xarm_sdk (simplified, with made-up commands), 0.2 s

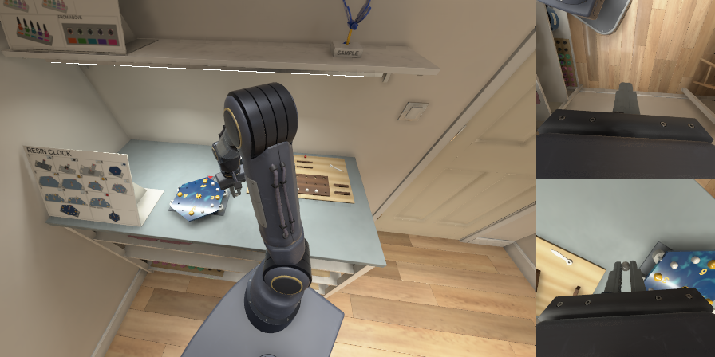R 381 -339 102, -1 0 -100, 43 90 0, 12. L 171 380 252, 1 0 -100, -48 88 0, 0. Base. Head -54 49. Camera 18 -63 686, 39 -53 -75, -81 -59 0
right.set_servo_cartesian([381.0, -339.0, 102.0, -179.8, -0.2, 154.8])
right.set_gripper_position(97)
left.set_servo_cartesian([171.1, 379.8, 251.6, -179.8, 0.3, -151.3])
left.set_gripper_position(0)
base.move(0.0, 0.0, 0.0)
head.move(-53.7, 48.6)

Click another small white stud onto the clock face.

right.set_servo_cartesian([420.8, -299.3, 97.4, -179.8, -0.3, 162.8])
right.set_gripper_position(0)
left.set_servo_cartesian([170.9, 379.8, 251.6, -179.8, 0.3, -151.3])
head.move(-53.6, 48.6)
